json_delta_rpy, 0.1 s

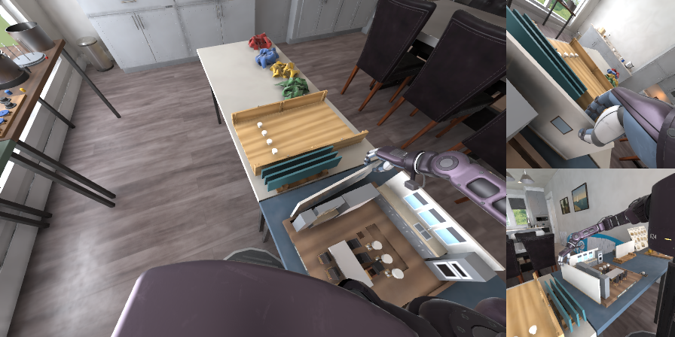R 507 -342 134, 18 3 -98, 75 64 16, 19, tips 12 23 105, 20 55 105, 6 55 105, -8 34 55, -18 32 49. Base. Head 10 58. Camera 119 9 628, 52 9 -85, 17 -98 0

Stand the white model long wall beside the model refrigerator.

{"arm": {"position": {"x": -1.9, "y": 2.2, "z": 8.4}, "rotation": {"roll": -0.1, "pitch": 0.5, "yaw": -0.2}}}
